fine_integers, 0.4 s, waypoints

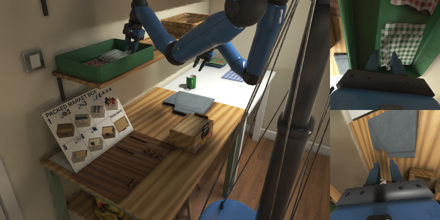R 463 -363 295, 40 0 -91, -91 0 -40, 30. L 686 -18 448, 32 0 -95, 95 0 32, 35. Base. Camera -127 995 815, 45 -75 -48, -86 -52 0
46288,-36318,29550,-19968,19850,-4158,2981,68555,-1782,44796,20452,20478,3360,3534,0,0,0

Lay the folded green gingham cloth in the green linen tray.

46262,-36323,29566,-19973,19855,-4143,2981,66986,-1265,48410,19582,19582,4787,4332,-9,12,1
